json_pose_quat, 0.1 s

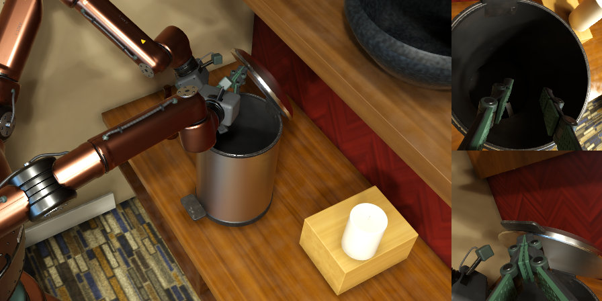R 632 532 556, 16 97 -17, 99 -16 0, 0. L 584 546 356, 55 -8 -83, 15 -97 19, 46. Camera 837 -568 1582, -13 63 -76, 97 24 3
{"right": {"position": [0.632, 0.532, 0.556], "rotation": [0.417, -0.582, -0.497, -0.490], "gripper": 0.000}, "left": {"position": [0.584, 0.546, 0.356], "rotation": [0.072, 0.952, 0.102, 0.280], "gripper": 0.046}}

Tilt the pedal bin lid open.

{"left": {"position": [0.582, 0.547, 0.359], "rotation": [0.073, 0.953, 0.103, 0.276]}}
